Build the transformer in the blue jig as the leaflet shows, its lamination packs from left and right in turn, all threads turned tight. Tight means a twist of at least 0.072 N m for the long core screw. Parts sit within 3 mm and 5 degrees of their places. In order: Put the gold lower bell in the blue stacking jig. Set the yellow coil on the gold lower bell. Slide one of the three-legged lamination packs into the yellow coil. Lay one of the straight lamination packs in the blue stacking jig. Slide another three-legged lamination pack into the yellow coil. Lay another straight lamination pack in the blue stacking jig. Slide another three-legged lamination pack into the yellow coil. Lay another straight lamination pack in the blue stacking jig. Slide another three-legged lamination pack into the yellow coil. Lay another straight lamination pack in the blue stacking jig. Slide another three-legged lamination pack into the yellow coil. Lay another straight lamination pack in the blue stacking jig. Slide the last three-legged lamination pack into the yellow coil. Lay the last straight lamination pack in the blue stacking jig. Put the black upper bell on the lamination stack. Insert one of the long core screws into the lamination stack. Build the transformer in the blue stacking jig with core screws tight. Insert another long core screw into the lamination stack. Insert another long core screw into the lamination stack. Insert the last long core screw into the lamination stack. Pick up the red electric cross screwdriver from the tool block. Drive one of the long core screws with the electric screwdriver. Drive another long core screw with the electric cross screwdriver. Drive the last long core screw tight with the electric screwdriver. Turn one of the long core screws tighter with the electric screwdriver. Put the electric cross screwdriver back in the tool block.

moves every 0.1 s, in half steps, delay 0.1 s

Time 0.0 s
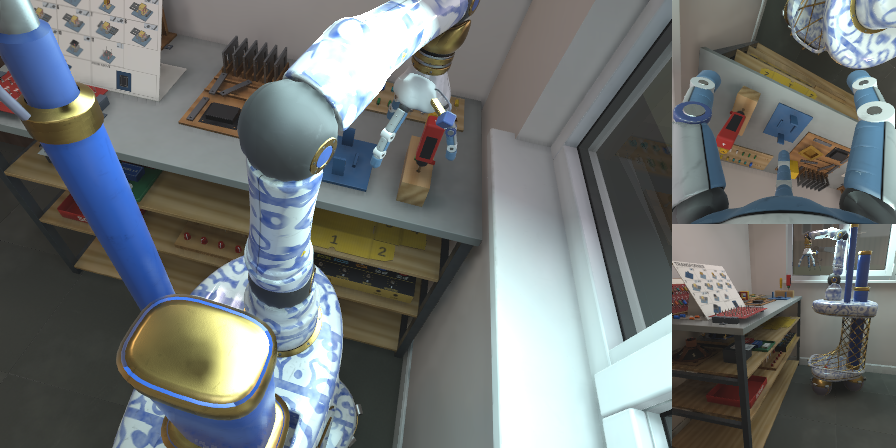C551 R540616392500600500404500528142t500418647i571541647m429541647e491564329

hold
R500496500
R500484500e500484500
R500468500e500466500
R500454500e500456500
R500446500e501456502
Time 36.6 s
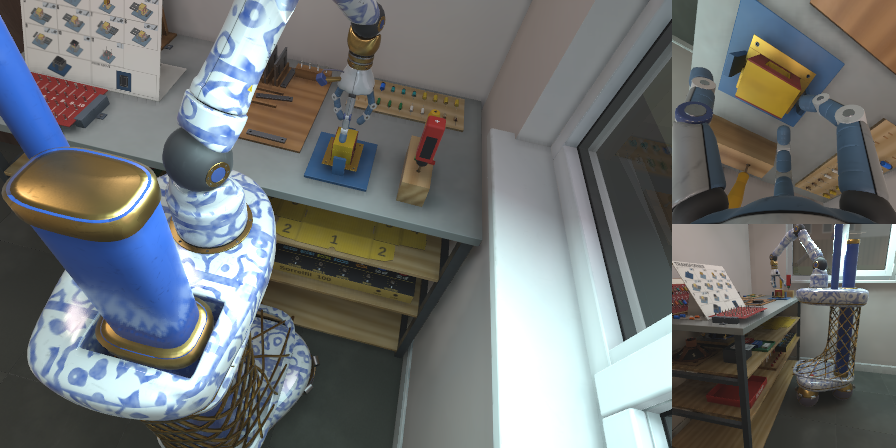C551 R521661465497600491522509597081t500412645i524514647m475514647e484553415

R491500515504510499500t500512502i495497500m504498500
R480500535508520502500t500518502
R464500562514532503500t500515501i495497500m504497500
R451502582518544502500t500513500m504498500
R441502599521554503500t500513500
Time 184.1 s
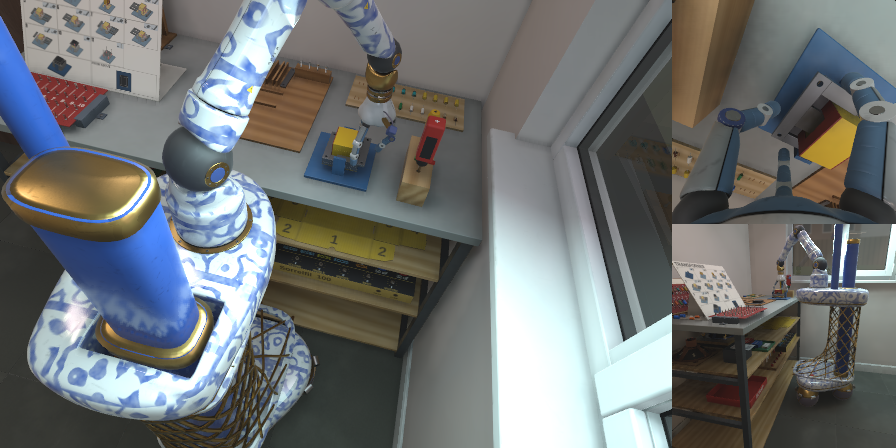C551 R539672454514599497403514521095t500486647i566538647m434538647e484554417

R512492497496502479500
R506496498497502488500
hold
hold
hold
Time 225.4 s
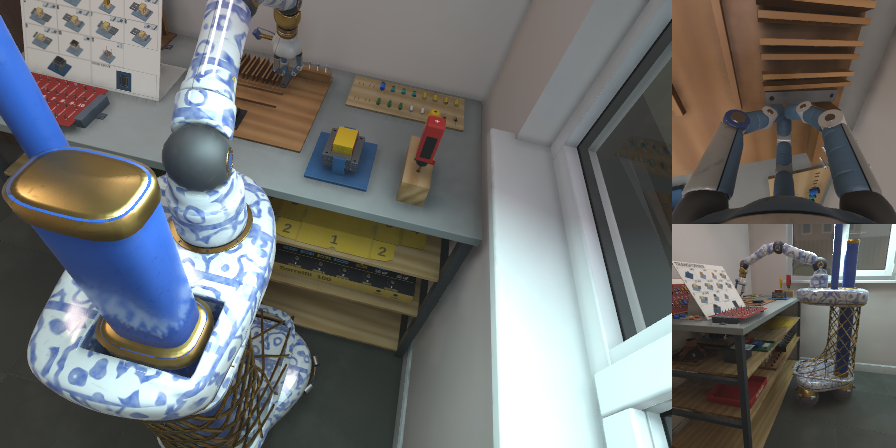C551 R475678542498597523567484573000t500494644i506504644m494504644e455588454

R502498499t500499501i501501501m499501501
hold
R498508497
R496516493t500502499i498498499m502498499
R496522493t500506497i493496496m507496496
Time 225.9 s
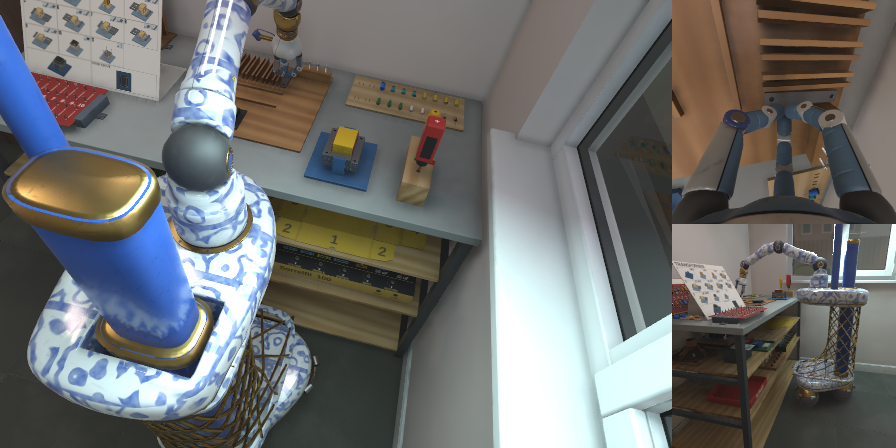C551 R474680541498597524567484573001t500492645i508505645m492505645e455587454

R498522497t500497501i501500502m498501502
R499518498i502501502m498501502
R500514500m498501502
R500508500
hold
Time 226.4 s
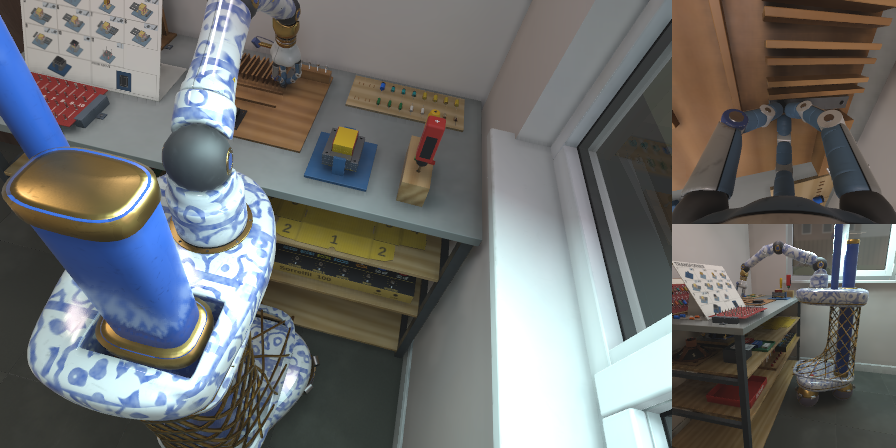C551 R474684541498597524567484573005t500490646i509505646m491505646e455589455

hold
R502502499
Rt500499501
R500504500
hold
hold
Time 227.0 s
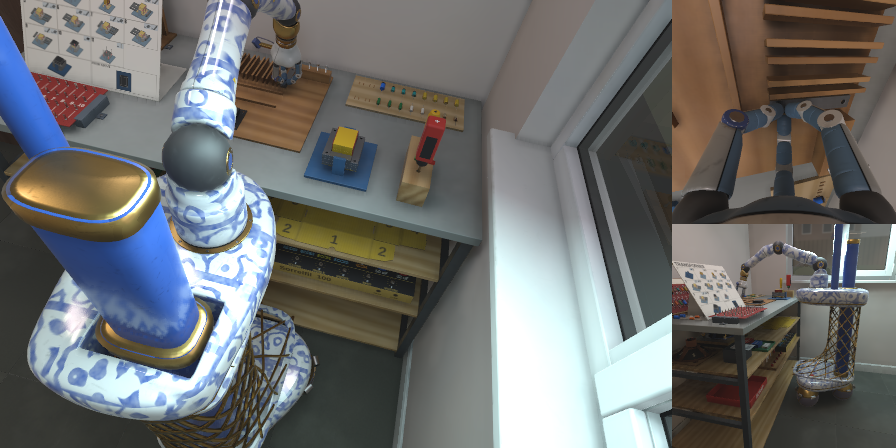C551 R474684541498597524567484573004t500491646i509505646m491506647e455589455

hold
R499504496t500497502
R501504487
R504504481t500496502
R509502477t500494503
R512504478
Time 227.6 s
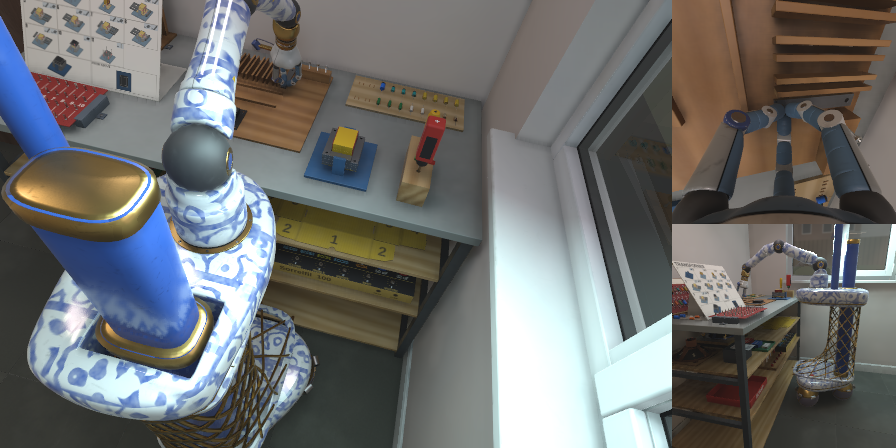C551 R474684538498597524567483573003t500492646i509505646m491506647e455587454

R515504478498502501500t500494503
R516504480t500493503
R519504482
R522504483t500493503
R522504483t500493503
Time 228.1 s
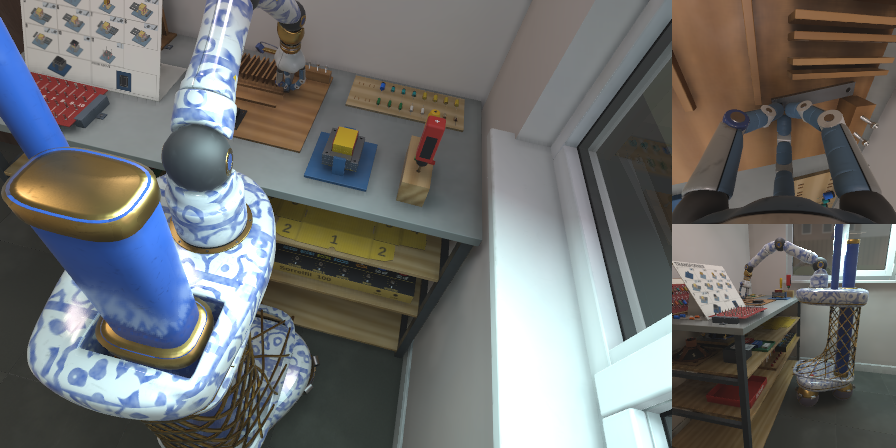C551 R479684533497597524567484572004t500490646i509505646m491506647e457582452

R519504482
R518504481
R516504477
R513504477
R511504476
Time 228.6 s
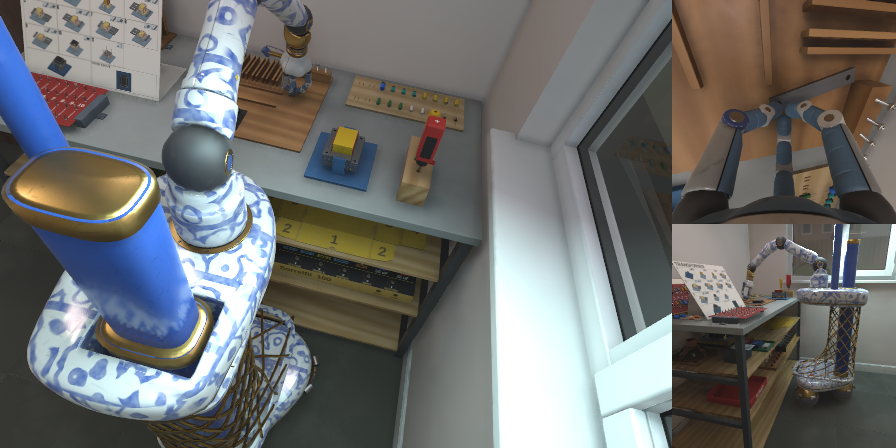C551 R483684528497597524567484572005t500489647i509505646m491506647e460579450

R508504476
R507504474
R502502474
R502500477t500501499
R499500477t500504498
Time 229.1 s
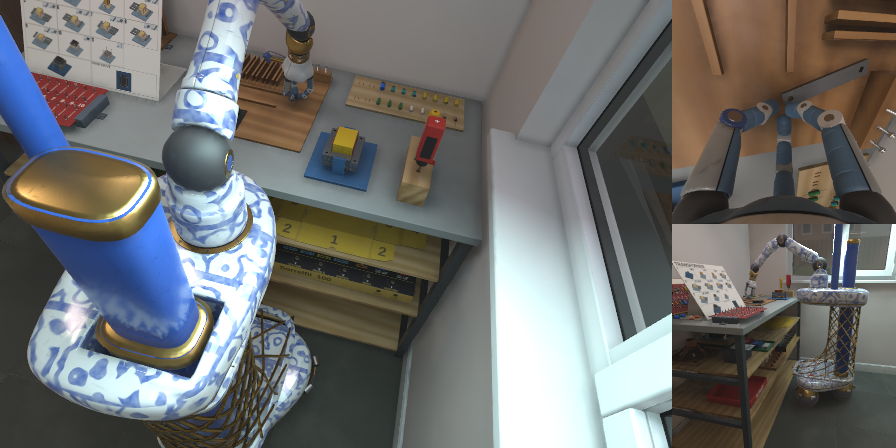C551 R484684522497597524567484572008t500485649i509505646m491506647e461574447

R498504475t500505498
R497504478
R498502482
hold
R499500498
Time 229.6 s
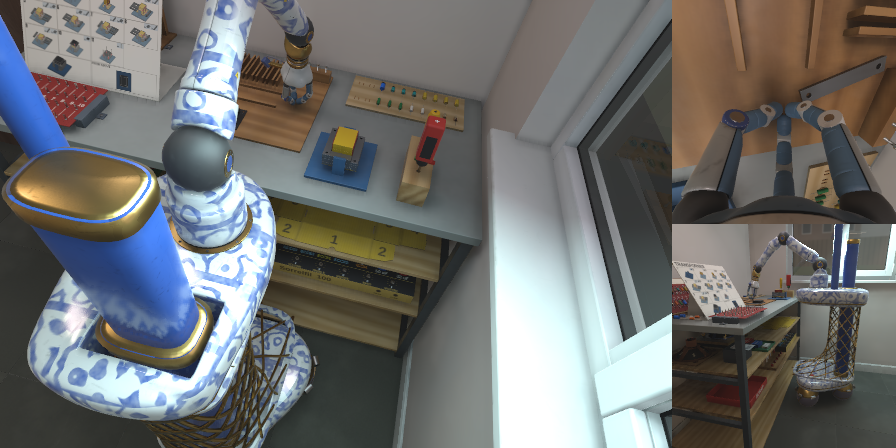C551 R483685517497597524567484572005t500490647i509505646m491506647e461572445

hold
hold
R500482500t500494500i505503500m495502500
R500468500499496498500t500489500i510506500m490505500
R499470503499490496500t500485500i514508500m486508500
R502484506498480494500t500483500i516509500m485509500
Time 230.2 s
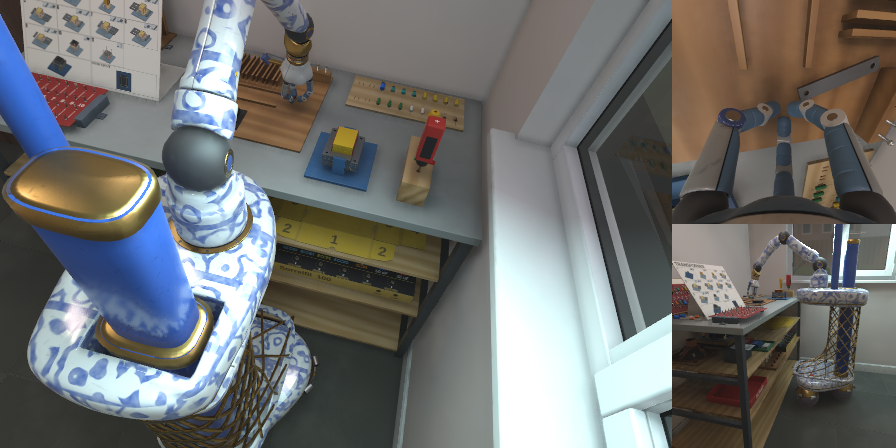C551 R483681517498597523566484574019t500482647i515509646m485508646e460570443

R503492512498468489500t500482500i516509500m484510500
R503494515496458486500t500482500i516509500m484510500
R501494516493452483500t500483500i516509500m484509500
R502494518493450483500t500483500i516509500m484509500
R504492517495450482500t500483500i517510500m484509500
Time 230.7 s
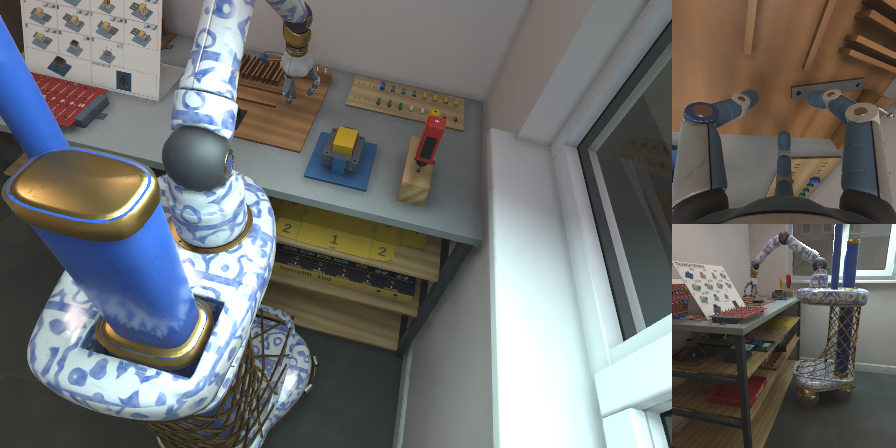C551 R484679520501598519535481592074t500454647i539522647m461522647e460572445

R504492517495450482500t500482500i517510500m483509500
R501494516493448483500t500483500i515509500m484509500
R502494518492448484500
R504494517492450484500t500494499
R502494518490448485500
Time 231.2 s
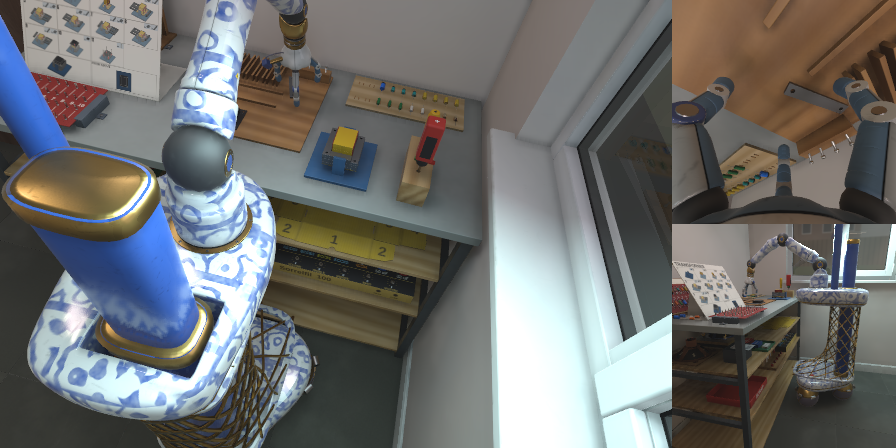C551 R485677525508598516487485598124t500429647i560535647m439535647e460575448

R502494518490448485500t500500499
R505492518490450485500
R502494518488450486500
R501494516488450486500
R501494516488450486500
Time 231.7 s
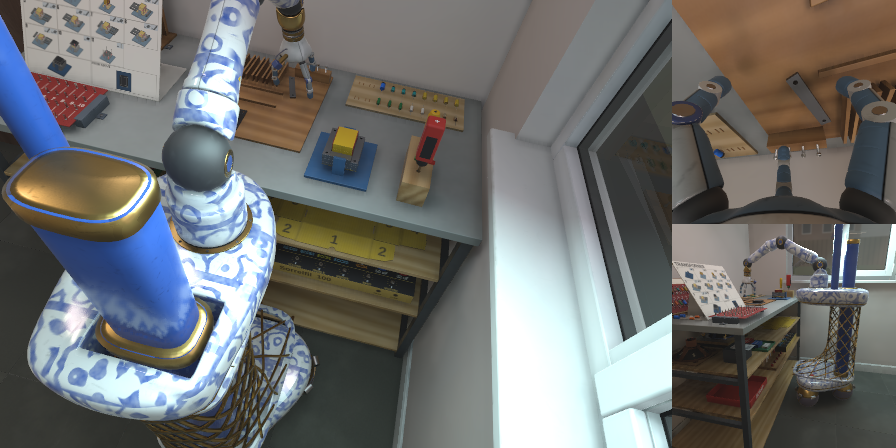C551 R486676529515598511443499582125t500429646i561535647m438535647e461581451

R501492516488448489500
R502492518487448487500
R505494518485450488500
R502494518485450488500
R504494517483450489500
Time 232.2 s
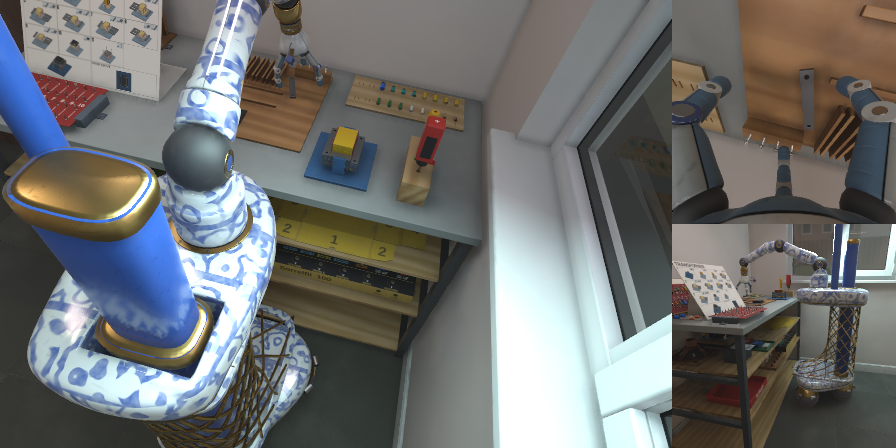C551 R487674534521597507413515547125t500429646i561535647m438535647e461587454

R502494518483448489500
R502494518483450489500
R503498515485454491500
R502500513487460492500
R501508509491470494500
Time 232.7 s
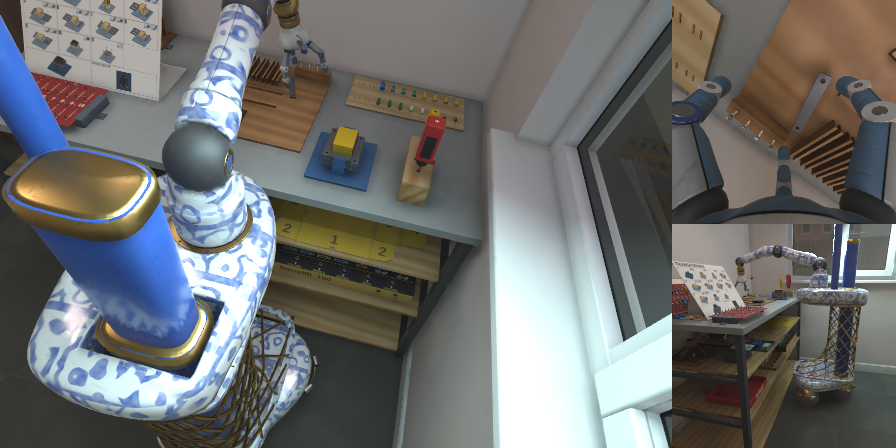C551 R487673538527596503404527503126t500429646i561535647m438535647e461596457

R500512507495480496500
R499510503496490498500
R501502502
hold
hold
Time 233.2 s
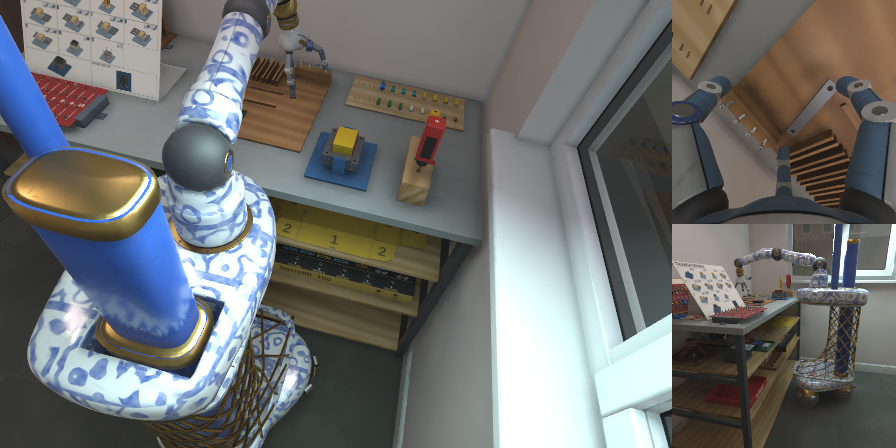C551 R488674539529596503405530489126t500429646i561535647m438535647e461599458

R500510500
R498522501501502502500
R498530501
R499530503
R499526503
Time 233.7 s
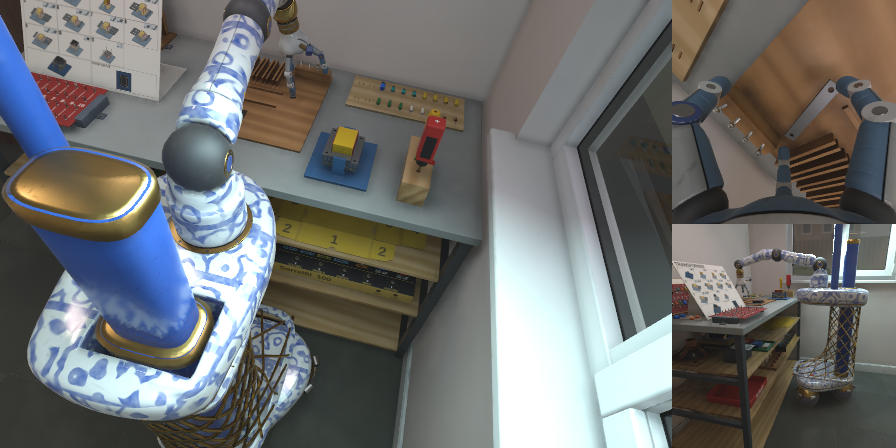C551 R488679539529596503405529490126t500429646i561535647m438535647e461602459

R500518500
R500508500502500499500
hold
R500500500
hold
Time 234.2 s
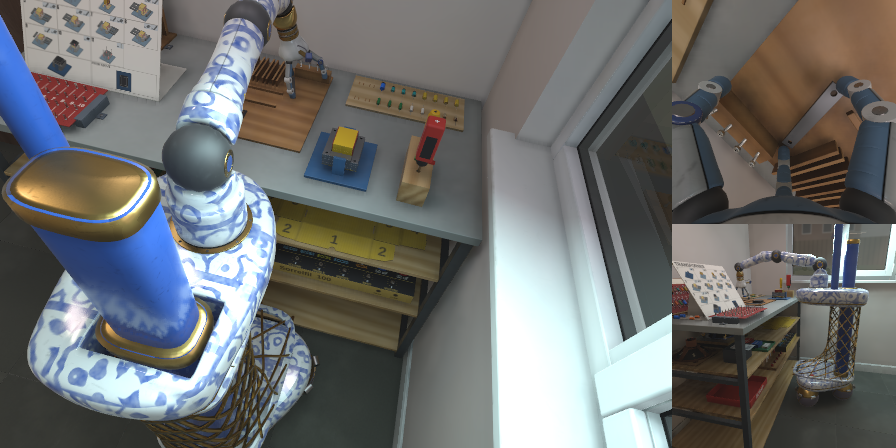C551 R487682540529596504405529491126t500429646i561535647m438535647e461603459

Rm506496500
Ri494496500m513493502
Ri483490502m513493501
Ri483490502m512493500
Ri482492501m516493500
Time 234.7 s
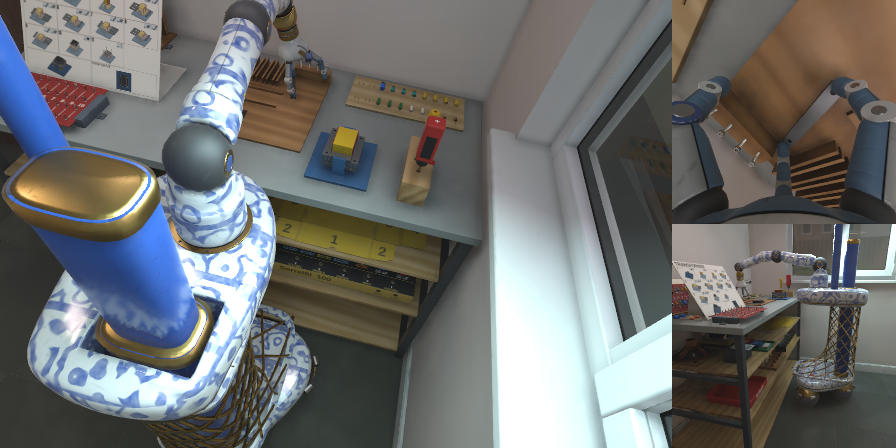C551 R487682540529596503405529491116t500429646i557529647m444529648e461603459

Ri483496501m519494501
Rm519496501
hold
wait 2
R500484500
R500466500
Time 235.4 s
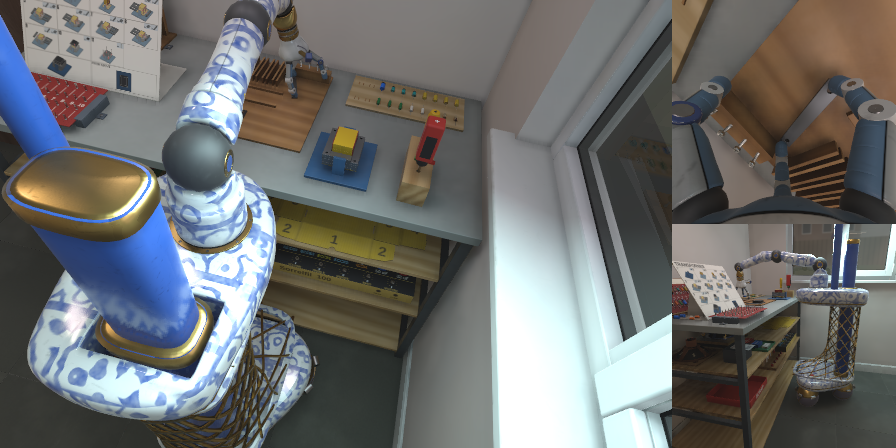C551 R488682540529596503405529491115t500429646i557528648m445527648e461603459

R501450497500502500500
R501448494501506502500
R506462487503518505500
R512480475506530506500
R518490462508544509500
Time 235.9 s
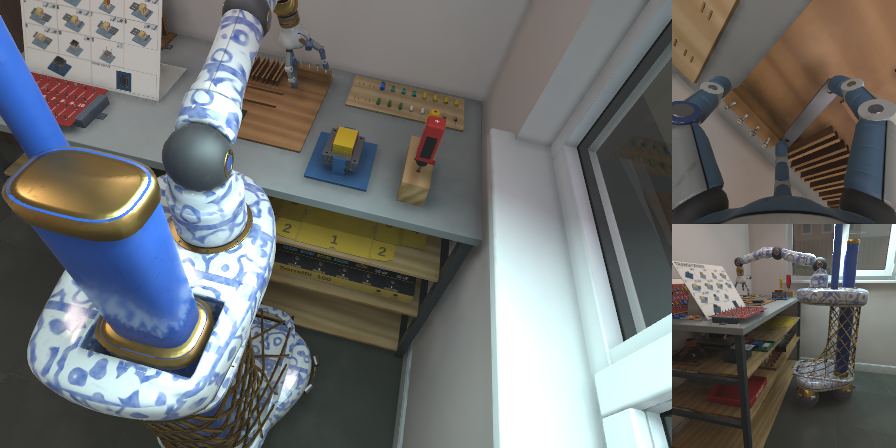C551 R488672538528596503404528499115t500429646i557528648m445527648e462594456

R523488451512556511500
R527486444513564513500
R527484444513568513500
R527484444513568516500
R527486444513568516500
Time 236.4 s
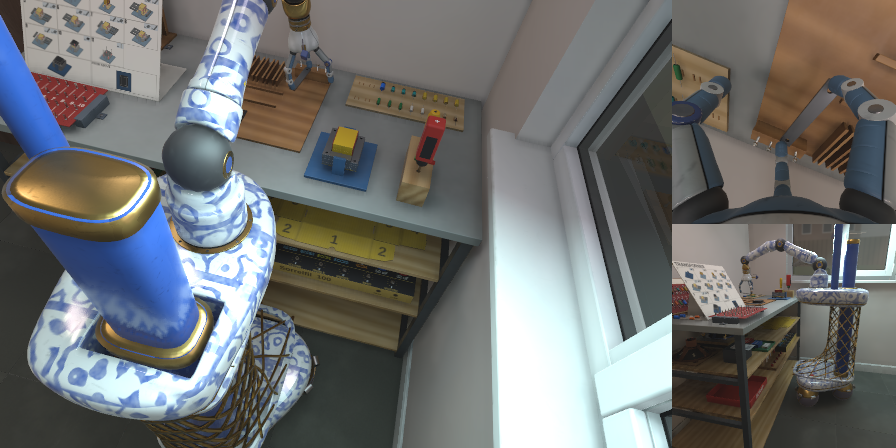C551 R494669525519598502416516552115t500429646i557528648m445527648e466578448

R528486441512568514500
R526486442510568512500e504454466
R528486441509568513500e503460469
R527486444504568514500e507468471
R527486444502568513500
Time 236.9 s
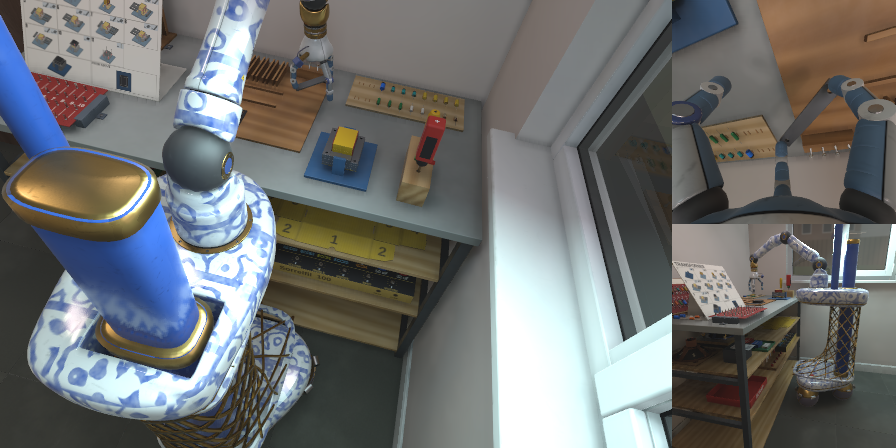C551 R501666509509600504461500592115t500429646i557528648m445527648e468566439

R527486444500570514500
R528484441500570514500
R529486442500568514500
R526486442500568514500
R527486444500568514500
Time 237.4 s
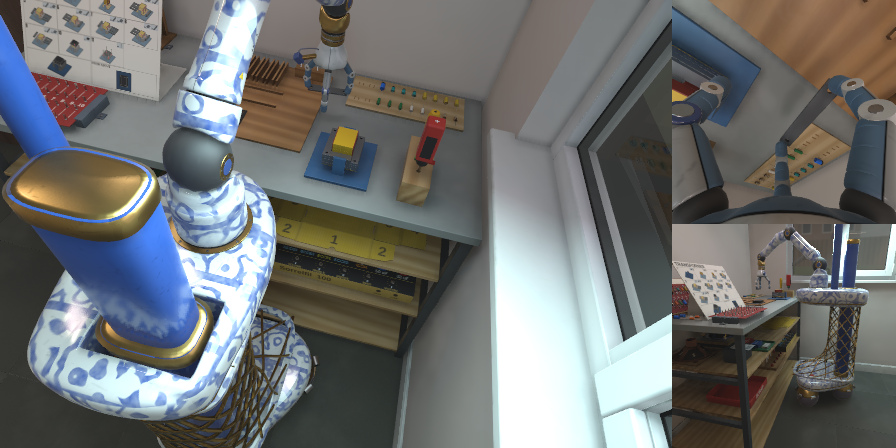C551 R508663495498600503523498597115t500429646i557528648m445527648e471560432

R526486442498568516500
R529486442495568515500
R529486442492568513500
R527488444490568514500
R526488445488566515500
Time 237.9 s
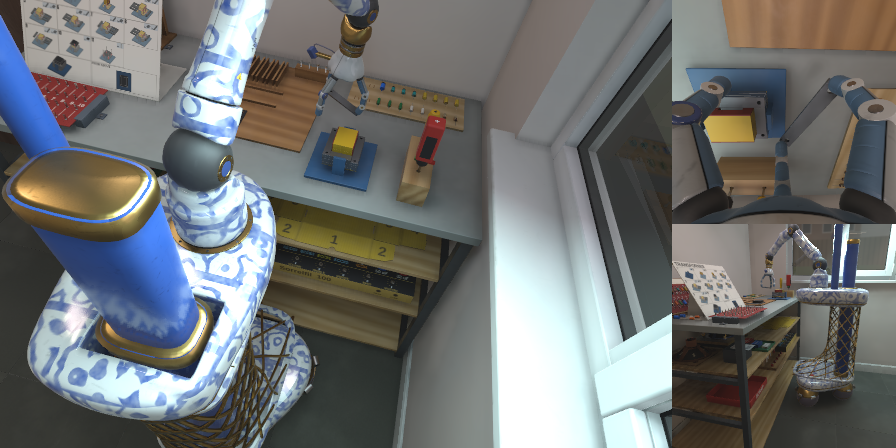C551 R514659479487599504575507565115t500429646i557528648m445527648e474556426

R526486442487566516500
R528486441486568514500
R527488444487566513500
R526494445487562513500
R523502451489556512500
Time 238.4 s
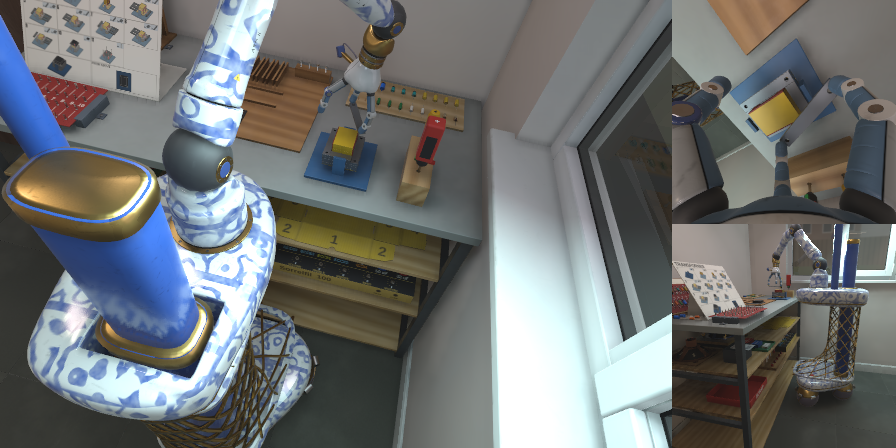C551 R521656465477597504597523509115t500429646i557528648m445527648e477555422

R518522462492544510500
R513542472494532506500
R507550486495518503500
R503546493
R500528500
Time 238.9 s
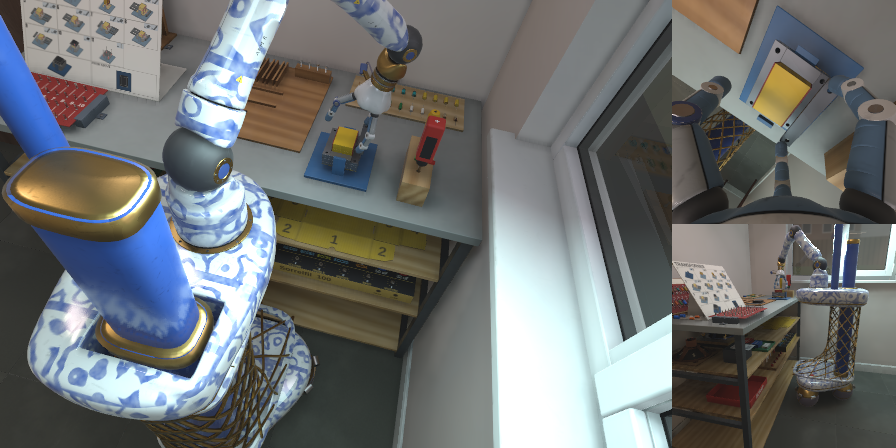C551 R524664457471596506593529478115t500429646i557528648m445527648e482558424

hold
hold
hold
hold
R497508499
R493516500
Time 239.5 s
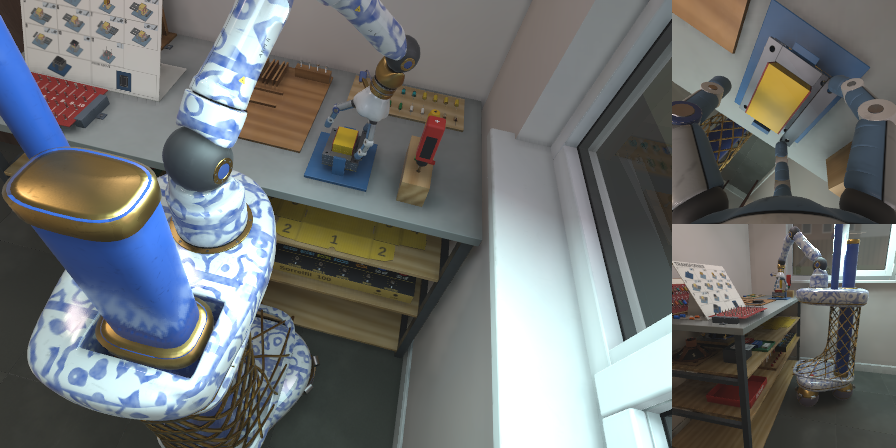C551 R524667457472596506593529478115t500429646i557528648m445527648e483559425

R494516502
R497510502
R496506501
hold
R496500501
